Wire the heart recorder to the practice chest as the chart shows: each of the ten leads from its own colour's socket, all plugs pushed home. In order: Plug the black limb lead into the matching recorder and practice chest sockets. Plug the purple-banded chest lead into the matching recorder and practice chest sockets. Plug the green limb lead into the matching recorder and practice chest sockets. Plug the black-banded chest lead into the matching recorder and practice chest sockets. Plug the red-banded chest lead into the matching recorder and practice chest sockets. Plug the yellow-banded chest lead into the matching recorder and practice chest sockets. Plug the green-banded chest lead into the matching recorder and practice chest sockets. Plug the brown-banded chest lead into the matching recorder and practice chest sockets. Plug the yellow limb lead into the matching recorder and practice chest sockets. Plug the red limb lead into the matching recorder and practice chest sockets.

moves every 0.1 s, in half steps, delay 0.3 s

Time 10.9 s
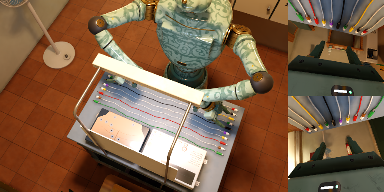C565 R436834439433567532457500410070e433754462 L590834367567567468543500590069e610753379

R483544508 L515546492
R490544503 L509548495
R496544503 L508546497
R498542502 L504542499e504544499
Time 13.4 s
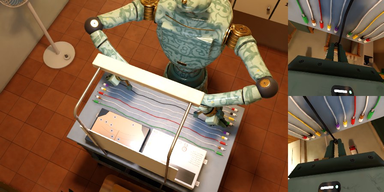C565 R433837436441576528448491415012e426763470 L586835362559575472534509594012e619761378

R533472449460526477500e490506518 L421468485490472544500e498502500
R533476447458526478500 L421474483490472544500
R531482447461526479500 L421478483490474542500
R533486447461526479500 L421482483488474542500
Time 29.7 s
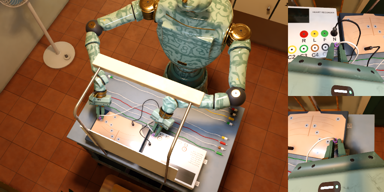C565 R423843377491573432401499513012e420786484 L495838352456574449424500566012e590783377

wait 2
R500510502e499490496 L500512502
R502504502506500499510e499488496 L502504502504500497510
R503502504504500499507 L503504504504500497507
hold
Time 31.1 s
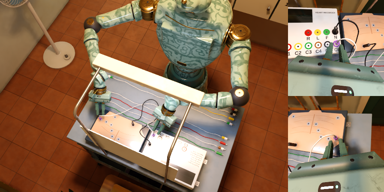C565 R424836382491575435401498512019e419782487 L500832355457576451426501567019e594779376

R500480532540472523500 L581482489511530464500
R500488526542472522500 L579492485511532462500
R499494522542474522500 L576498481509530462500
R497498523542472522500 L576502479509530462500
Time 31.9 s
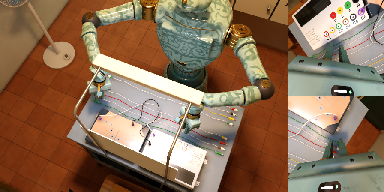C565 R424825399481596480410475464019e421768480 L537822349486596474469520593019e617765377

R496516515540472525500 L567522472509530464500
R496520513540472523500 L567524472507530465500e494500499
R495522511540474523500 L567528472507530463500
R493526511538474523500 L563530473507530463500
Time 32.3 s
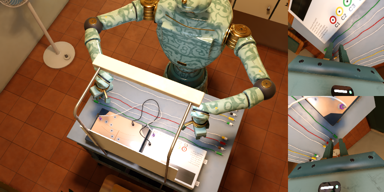C565 R424827401468595501423475441019e425766472 L550825344505598481494520598019e617765377

R493532509540472523500 L563536471509532464500
R493536509538474523500 L559540472509530464500
R493540509533476522500 L551546477505526467500
R493542507529480516500 L540544480504522473500
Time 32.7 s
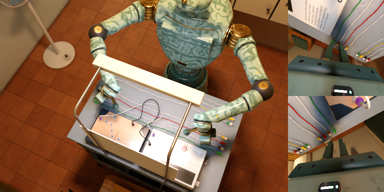C565 R422833404451585521441485421019e431767461 L565832337527595482522512597019e616767376

R495538505518488510500 L529540488504514483500
R497530505507494505500 L517534494501506494500
R497518505 L508520497
R498508502 L502506500
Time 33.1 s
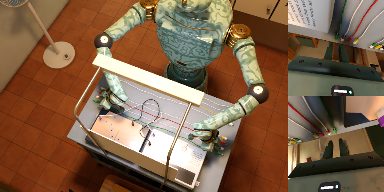C565 R420843405436570531457500410019e438775452 L575843331545587480542499591019e612775376

hold
hold
hold
R487506506 L510506499
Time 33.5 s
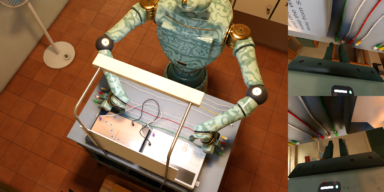C565 R420846406434569531458500409019e438777451 L576846331545587479543499590019e613776376

R471514512500502498500 L517514494498500500500
R470522514 L517524494
R473526512498502500500 L515528494
R485528506 L512530496
R492528503 L506530499
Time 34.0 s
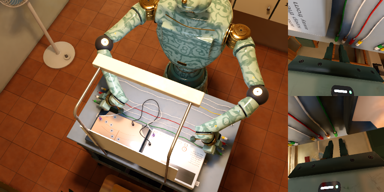C565 R416848407435570531457501410019e436779454 L579848330545587479543500590019e614778376

R498522502 L502524500
R500516502 L500518500
R500508500
R500502500 L500502502
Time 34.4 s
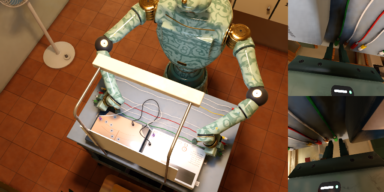C565 R413854408435570531457500410019e436783454 L581854329545587479543500590019e614781376

hold
hold
R500500500500500500481 L500498500500500500481
hold
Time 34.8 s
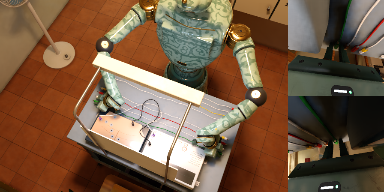C565 R413856409435570531457500410020e436784454 L581857329545587478543500590019e614783376

hold
hold
hold
hold
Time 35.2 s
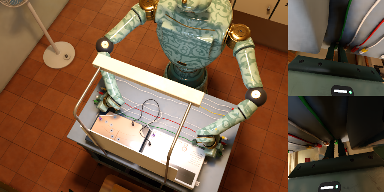C565 R413856408435569531457500410012e436784454 L581857329545587479543500590013e614783376

R500476502e496478501 L496474503
R502450502498502498500 L490444503498498502500
R510430503489508493500 L475420508496492513500
R516424502478514489500 L459408512495484523500
R520432499471522484500 L447416511495478533500
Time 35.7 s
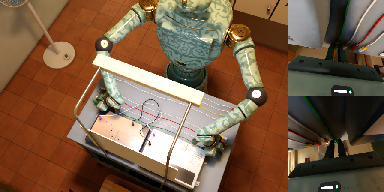C565 R413852408435570531457500410012e436782454 L580853329545587478543501590013e614782376

R522450497467526478500 L441436512491474540500
R522464497463526479500 L441450512490474542500
R522472497463526479500 L439458511490474544500
R522478495463526479500 L441466510492474542500
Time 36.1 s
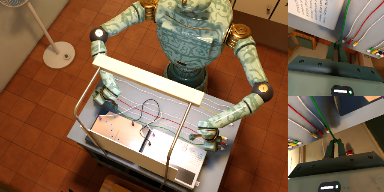C565 R417838408446580524445488417012e431771460 L570835331529593479529512595013e617772376

R523484493463526479500 L439470511490474542500
R523486493463526479500 L439474511490474544500
R523488493463524479500 L441478508490474544500e517502504
R523492491463524479500 L437482509490474542500e515504504
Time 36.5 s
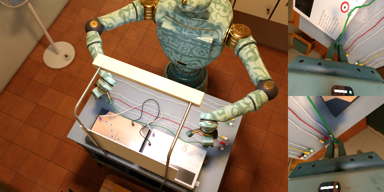C565 R421832407463592508428476435012e426767469 L557826334503597476503524597013e621769377

R523496491463524479500 L437486509490474542500e506510501
R525498488462526477500 L436488507490474542500
R525498488462526477500 L436492507490474542500
R524500485461524479500 L434496507488474544500
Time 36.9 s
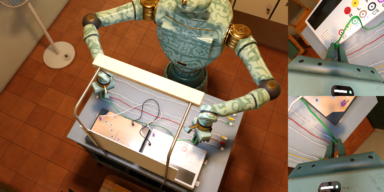C565 R427830404478596483412473462012e420768482 L541821336475591466471526592013e624770378

R524504483461524479500 L432500505488474544500
R526504480463526479500 L430502504488474542500
R527506476463526479500 L428506504488474542500
R528510468463524479500 L426514502488474542500
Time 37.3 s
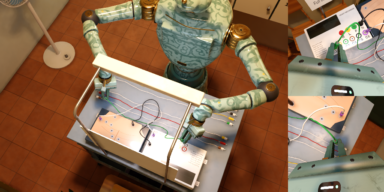C565 R432830401486591462404479484012e418772489 L528820338457578455449520584013e624773378

R527514462463524481500 L421522501487476540500
R526516454472518486500 L423532499490482532500
R525518446481512491500e510522458 L429540496493488521500
R519516449e512512454 L448540491495494511500
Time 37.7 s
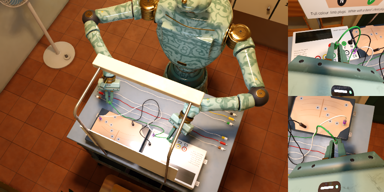C565 R437832395490579440401493508012e417777494 L512822339446559441429506570013e616783376

R513512460 L466536491
R507508475 L483526494
R502504486 L494514499
R501500494 L500506500
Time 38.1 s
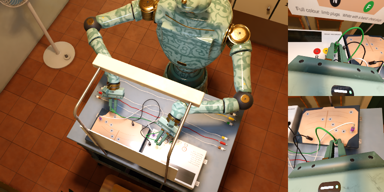C565 R442835383490572431401501516012e419782487 L498830338443550435424497565013e603795378

hold
hold
hold
hold
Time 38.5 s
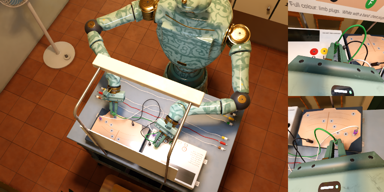C565 R442836380489572431401500516012e420783483 L497833337443549435424498565013e600797378

R502500500 L500502500
R504504499 L502504500
R502508500 L502508500
R502510500 L502508500
R502510500 L500508500
R500510500 L500508500
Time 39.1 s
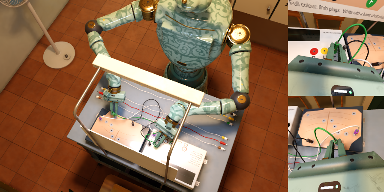C565 R443837380489572431401500516012e420784482 L497834337443549435424498565013e600798378

R500510502 L500508500
R500510502 L500510502
R500512500 L500514502e498500500
R500514500 L500514502
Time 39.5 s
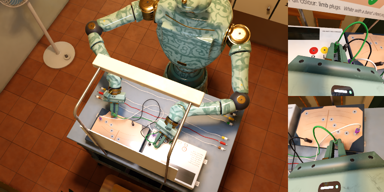C565 R443839380489572431401500516012e420785482 L497835337443549434424498565013e600799379

R500516500 L500516502
R500516500 L500516502
R500518500 L500520502
R500522500 L498524502
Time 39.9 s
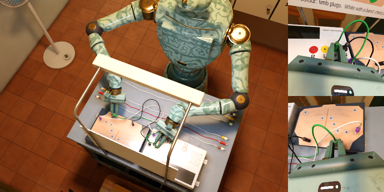C565 R443841380489572431401500516012e421786482 L497837337443549434424498565013e600799379

R500524500 L498526500
R502520500 L500520500
R502518500
hold
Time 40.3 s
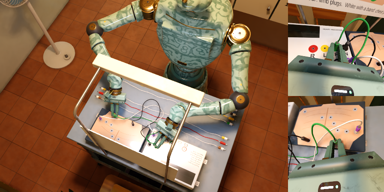C565 R443843380489571430401500516012e421787482 L497839337442548434424498565013e600800379

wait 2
R500510502 L500512502
R500504502504500497510 L500506502505500495510
R500502502504500497507 L500504502504500497506
hold
L498502502502500498500
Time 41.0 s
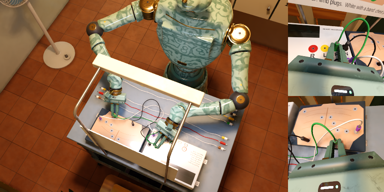C565 R443843380489571430401500516012e421787482 L497839337442548434424498565014e600800379

R501496504 L501500504
R502480518 L512488516
R505460534500500502500 L531470534
R508442559505496503500 L558454550501504494500e559470492
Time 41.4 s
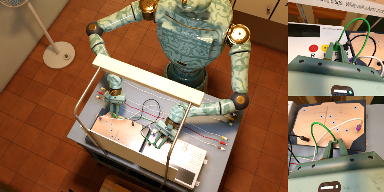C565 R443843380489572431401501516019e421787482 L497839337443549434423498564018e600800379

R509438578513492506500e483452553 L580452564504508483500e574454492
R507448582524484513500 L590462564508512471500e572444496
R505462580531478518500 L591472560511518460500e561434500
R505476576535478519500 L588482554512520454500
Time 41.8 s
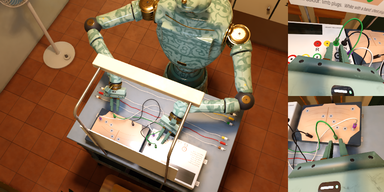C565 R444833390489573433401499514019e417780492 L507832345444552436425500566019e612794378

R504484570537478519500 L584488551513520452500
R503492566537476519500 L579494545514520454500
R503496562537478519500 L579498541514520454500
R502498560537478519500 L579500541514520454500
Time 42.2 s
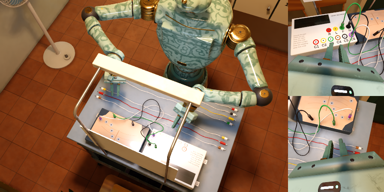C565 R445826406489584447401486499019e417773497 L524826356452568445435515574019e623784378

R502502558537476521500 L576502540512522454500
R502506558537476521500 L574504538511522452500
R502506556537478519500 L571506534511520452500
R500508555535478519500 L571508532511520452500
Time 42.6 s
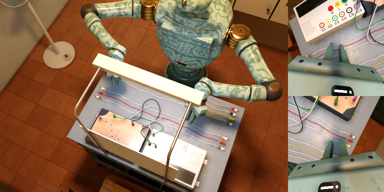C565 R446825419484593468406476477019e417768497 L542826366471586457455528585019e630775379

R501512552535476521500 L573510534513520452500
R501514550537478519500 L569512533512520454500
R499516551537478519500 L569514529512520454500
R499516551535478521500 L569516529511520452500
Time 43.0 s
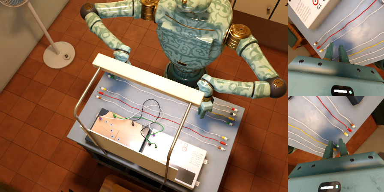C565 R447827433472596493417472451019e418764492 L560828374501594467484533593019e631767380

R499520549535478521500 L566518527511520452500
R498522547537476519500 L566520525511520452500
R498524545535478519500 L564522525510520454500
R498528543535478519500 L562526524510520454500
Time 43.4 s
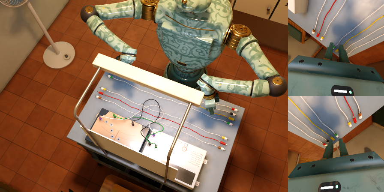C565 R447830443460591510429476434019e420762487 L573831379525592471506528596019e629765380

R498532541535478519500 L557530520512520454500
R497536535531480518500 L551534517510518458500
R496536527524484515500 L542534512507514465500
R495534521515490508500 L529532508505510479500
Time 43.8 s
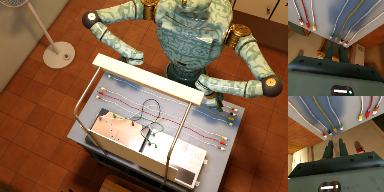C565 R447836453444579525446488417019e423761476 L588837385551581471529515594019e623763378

R496530513 L519528505503504492500
R499518506502498500500 L510518503
R500506502
hold
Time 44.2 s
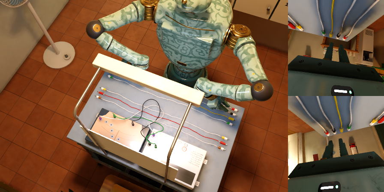C565 R445845459433567531457499410019e428767465 L598845387567567469542500591019e615769376

R500500502 L500500500
hold
hold
R483508508500502500500 L521510493
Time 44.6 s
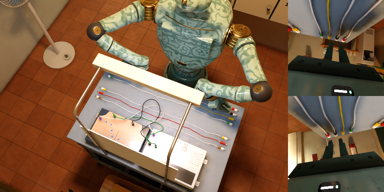C565 R445846460433567531458500409019e428768465 L598847387567567469542500591019e615770376

R466520517 L540520486500502498500
R470530516e479532537 L539528487e546532510
R481534509e487536522 L525532492e532536510
R490530503500502500500e495530509 L512530496
R496522503 L504524497
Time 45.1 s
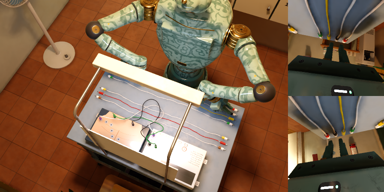C565 R441849462433567532457500410019e424772471 L604850385568567468543499590019e623774377

R500512500 L500512500
hold
hold
R500498500500498500481 L500500502500500500481
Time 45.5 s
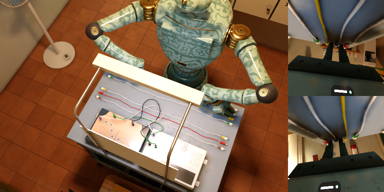C565 R439855463433567533456500410019e424777472 L606856384568566468543500590019e624779378

hold
R500500502
hold
hold
